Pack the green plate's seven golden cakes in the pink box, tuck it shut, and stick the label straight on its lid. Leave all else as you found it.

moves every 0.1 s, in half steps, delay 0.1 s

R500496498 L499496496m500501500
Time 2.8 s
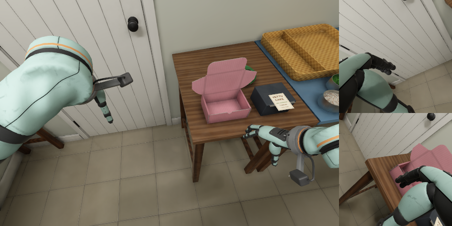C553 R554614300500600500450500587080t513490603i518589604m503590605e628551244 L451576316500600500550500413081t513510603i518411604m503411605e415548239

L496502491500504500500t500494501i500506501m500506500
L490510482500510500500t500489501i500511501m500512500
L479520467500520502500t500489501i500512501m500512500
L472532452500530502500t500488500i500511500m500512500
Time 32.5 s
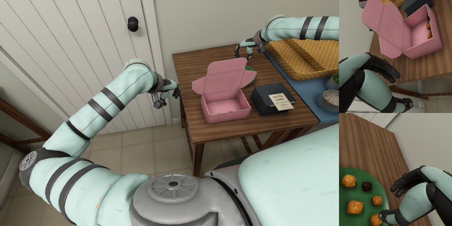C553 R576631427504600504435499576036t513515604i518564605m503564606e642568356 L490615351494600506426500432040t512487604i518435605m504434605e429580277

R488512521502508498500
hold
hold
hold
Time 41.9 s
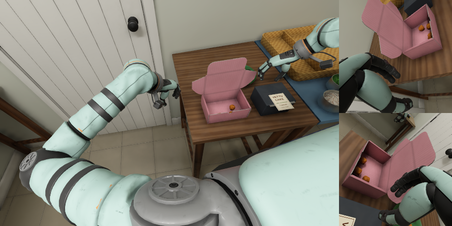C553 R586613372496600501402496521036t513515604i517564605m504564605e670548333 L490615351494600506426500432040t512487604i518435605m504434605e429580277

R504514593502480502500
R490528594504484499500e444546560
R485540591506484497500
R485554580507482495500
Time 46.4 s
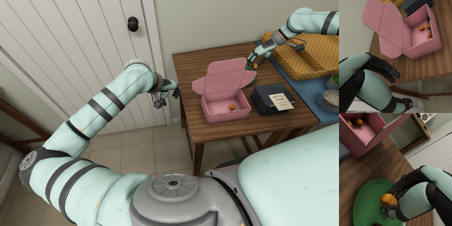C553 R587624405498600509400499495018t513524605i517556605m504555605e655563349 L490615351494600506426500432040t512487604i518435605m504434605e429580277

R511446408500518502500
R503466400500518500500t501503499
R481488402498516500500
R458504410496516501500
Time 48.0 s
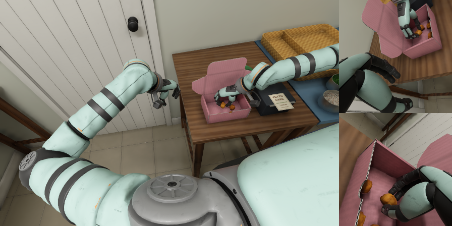C553 R545644364503600507407501536018t513525604i517556605m504555605e638581354 L490615351494600506426500432040t512487604i518435605m504434605e429580277

R504510499t500501500i500499500
Rt500499500i500501500m500501500
Rt500499500i500502500m500502500
Rt500498500i500502500m500503500
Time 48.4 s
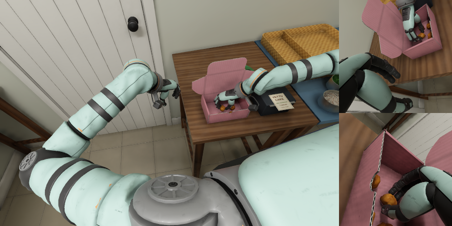C553 R546647364503600508407500536019t513524604i517556605m504555605e638584354 L490615351494600506426500432040t512487604i518435605m504434605e429580277

Rt500497500i500503500m500503500
Rt500495500i500504500m500505500
Rt500495500
hold
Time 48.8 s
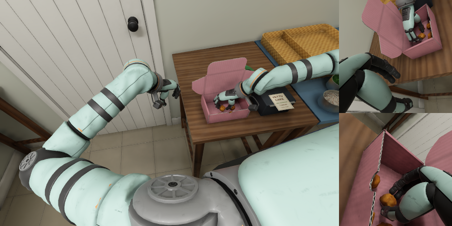C553 R546647364503600508407500536025t513521604i518559605m504559605e638584354 L490615351494600506426500432040t512487604i518435605m504434605e429580277

hold
hold
hold
R500482500
R502464500t500497500i500503500m500503500
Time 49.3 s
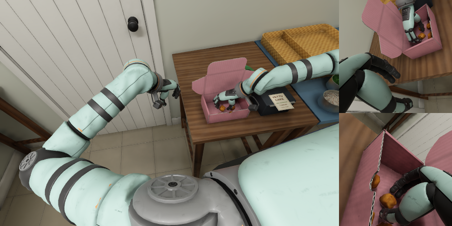C553 R546647364503600508407500536031t513518604i518561605m504562605e638584354 L490615351494600506426500432040t512487604i518435605m504434605e429580277

R507444496
R518428497500500502500
R543428500503498504500e546438495
R567432501505498505500
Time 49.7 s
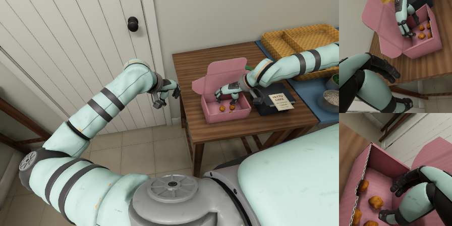C553 R548636364503600508407500536036t513515604i518564605m504564605e641576355 L490615351494600506426500432040t512487604i518435605m504434605e429580277

R584440502503498506500
R591450505503498506500
R592456511503498506500
R591458517503498506500
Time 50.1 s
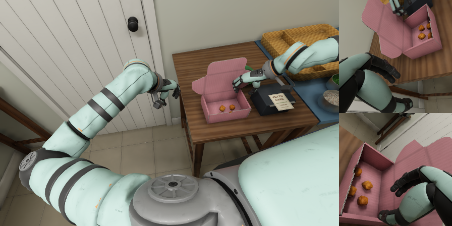C553 R565623365498599512406494534037t513515604i518564605m504564605e658561346 L490615351494600506426500432040t512487604i518435605m504434605e429580277

R585462528503498506500
R577466540503500504500
R558474558503502504500
R535486575503504504500
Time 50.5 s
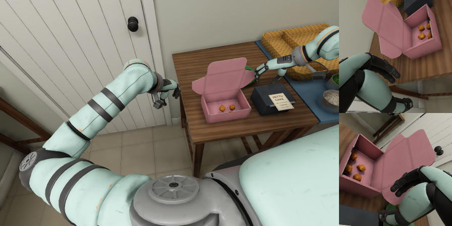C553 R584615371494599514406489533037t513515604i518564605m504564605e671547332 L490615351494600506426500432040t512487604i518435605m504434605e429580277

R505498587500506502500
R481508591500506500500
R464520587499508496500
R450528579497510494500e436538568
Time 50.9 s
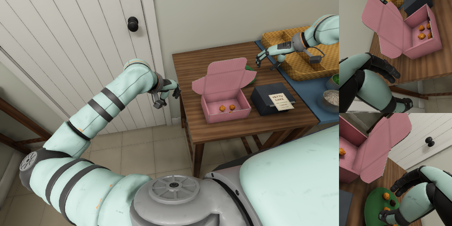C553 R586615390492599514408487537037t513515604i518564605m504564605e667549337 L490615351494600506426500432040t512487604i518435605m504434605e430580277

R440534569497512494500e427536565
R437542561496514493500e420538560
R433548554494516491500
R432550546494516491500
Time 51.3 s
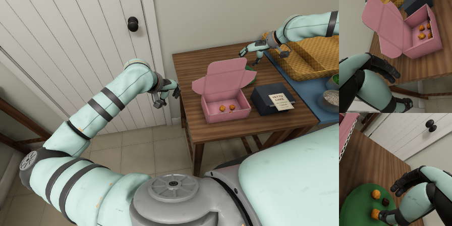C553 R575623407498599511411493545037t513515604i518564605m504564605e652557351 L490615351494600506426500432040t512487604i518435605m504434605e429580277

R442542536496512493500
R458530523497508494500
R477514509
hold
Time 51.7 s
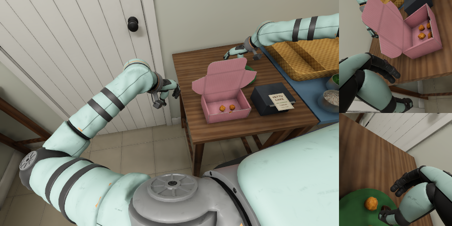C553 R563633416504600505415500553037t513515604i518564605m504564605e636565359 L490615351494600506426500432040t512487604i518435605m504434605e429580277

hold
hold
R500516498
R500532498
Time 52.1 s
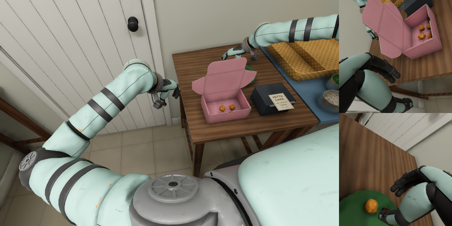C553 R562633416504600506416500554037t513515604i518564605m504564605e635565359 L490615351494600506426500432040t512487604i518435605m504434605e429580277

R501538496500502500500
R501538496
R502534498
R502528498
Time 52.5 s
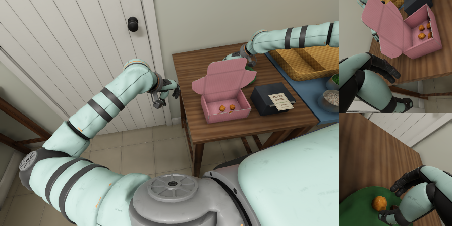C553 R562642416504600506416500554037t513515604i518564605m504564605e633570359 L490615351494600506426500432040t512487604i518435605m504434605e429580277

R499518496
R501512496
R502506498
hold
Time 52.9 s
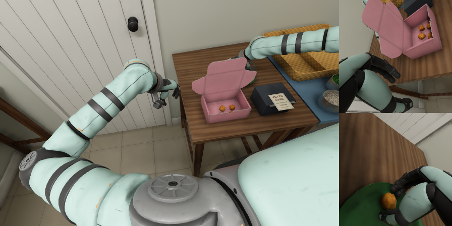C553 R562647416504600506416500554037t513515604i518564605m504564605e632573359 L490615351494600506426500432040t512487604i518435605m504434605e429580277

hold
Rt500503500i500498500m500498500
Rt500509500i500492500m500492500
Rt500512500i500489500m500489500
Rt500510500i500489500m500489500
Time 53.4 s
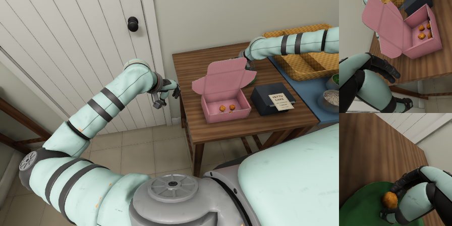C553 R562647416504600506416500554028t513520605i518560605m504560605e632574359 L490615351494600506426500432040t512487604i518435605m504434605e429580277

Rt500503500i500498500m500499500
Rt500502499
R502496498i500502499m500502499
R502488498t500506499i500497500m500497500
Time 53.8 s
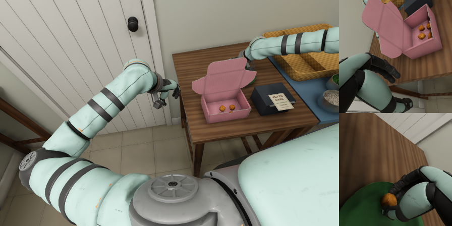C553 R562647416504600506416500554021t513523605i518556605m504557605e632574359 L490615351494600506426500432040t512487604i518435605m504434605e429580277

R500480498t500505499i500496499
R500468498
R501458496m500497499
R501460496
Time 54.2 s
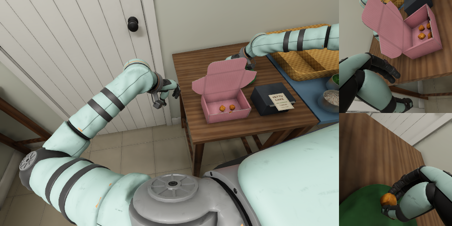C553 R562642416504600506416500554019t512524605i518555605m504556606e633571359 L490615351494600506426500432040t512487604i518435605m504434605e429580277

R500468498i500498500m500498499
R500482498
hold
hold
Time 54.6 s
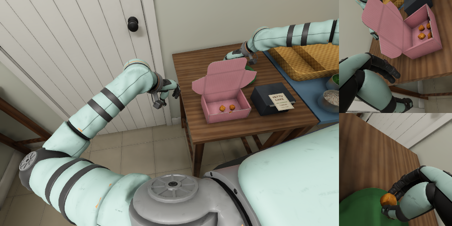C553 R562637416504600506416500554018t513524604i518555605m504555605e634568359 L490615351494600506426500432040t512487604i518435605m504434605e429580277

R513484491498496502500e510488498
R527470480496492503500
R547452468493490504500
R561440457489486504500
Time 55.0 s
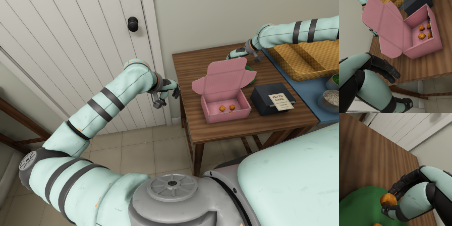C553 R566633413502600504414500551018t513524604i518555605m504555605e638565358 L490615351494600506426500432040t512487604i518435605m504434605e429580277

R565436447487484505500
R565440438487486505500
R559448429489488504500
R552456421491490504500
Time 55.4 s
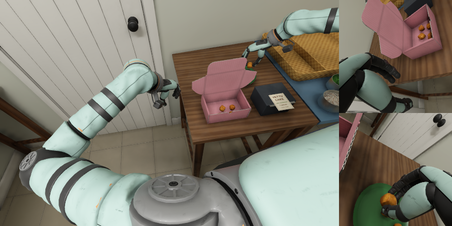C553 R580620401499600496409501542018t513524604i518555605m504555605e654557350 L490615351494600506426500432040t512487604i518435605m504434605e429580277

R543466410493494504500
R530474402494496501500
R505486401496500501500
R480500408498504500500
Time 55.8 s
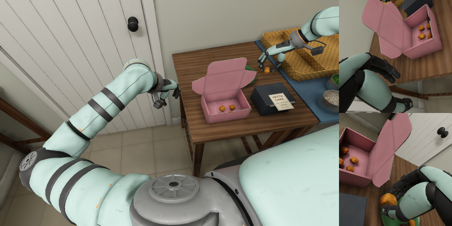C553 R587614381497600492408500538018t513524604i518555605m504555605e667549338 L490615351494600506426500432040t512487604i518435605m504434605e429580277

R450512422500506498500
R425520441502508498500
R408526459502510500500
R401528473504510499500e430550569
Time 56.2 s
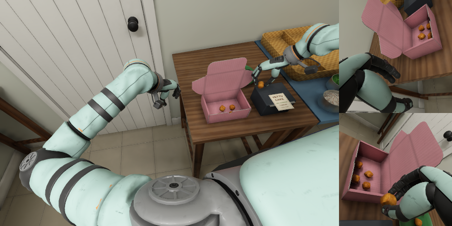C553 R575618366498600493410501543018t513524604i518555605m504555605e666550339 L490615351494600506426500432040t512487604i518435605m504434605e430580277

R400530481506510499500e417558565
R404532486506512499500
R404538490506512499500
R409546495506510499500
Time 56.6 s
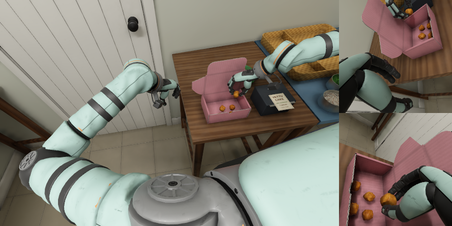C553 R553625363499600497414500550018t513524604i518555605m504555605e649563353 L490615351494600506426500432040t512487604i518435605m504434605e430580277

R422554499506510499500
R441562499506510497500
R469564498
R493560497
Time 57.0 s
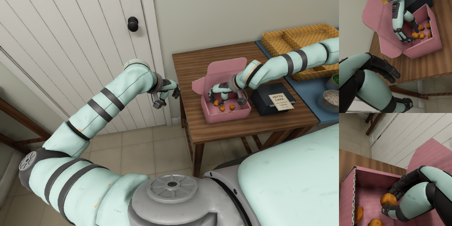C553 R537638363501600501417500556018t513524604i518555605m504555605e630577358 L490615351494600506426500432040t512487604i518435605m504434605e430580277

R504544499
R504524499t501503499
R502510500t500501500i500499500m500499500
Rt500499500i500501500m500501500
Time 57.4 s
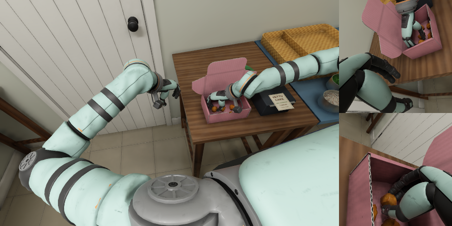C553 R537647363501600501417500556018t513524604i518555605m504555605e628585356 L490615351494600506426500432040t512487604i518435605m504434605e430580277

Rt500499500i500502500m500502500
Rt500498500i500503500m500503500
Rt500497500i500503500m500503500
Rt500495500i500505500m500505500
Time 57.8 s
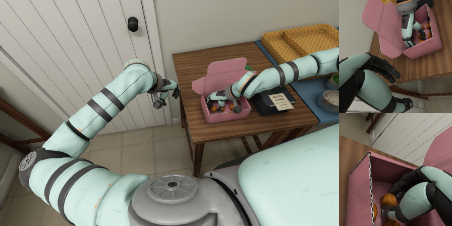C553 R536647363501600501417500556022t513522605i518557605m504558606e628585356 L490615351494600506426500432040t512487604i518435605m504434605e430580277

Rt500495500
hold
hold
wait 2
R502482498
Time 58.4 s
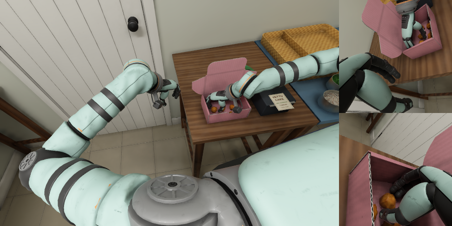C553 R536647363501600501417500556032t512517604i518562605m504562606e628585356 L490615351494600506426500432040t512487604i518435605m504434605e430580277

R504464497t500498500i500502500m500502500e504474509
R518448498502496502500e520462510
R536442499505492505500e545456501
R565446499509486506500
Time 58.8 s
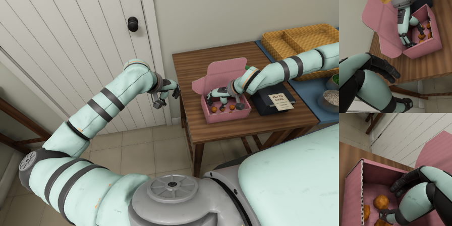C553 R538640363500600502417499555034t512516604i518563606m504563606e630580357 L490615351494600506426500432040t512487604i518435605m504434605e429580277

R590450501509484506500
R600456503509484504500
R603460506509482504500
R602460513509482506500
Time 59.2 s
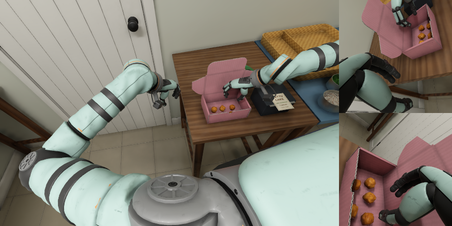C553 R556630364495599509411491545036t512515604i518564606m504564606e650568351 L490615351494600506426500432040t512487604i518435605m504434605e430580277

R599462517509484504500
R598464524509482504500
R592466533509482504500
R570474543509484502500
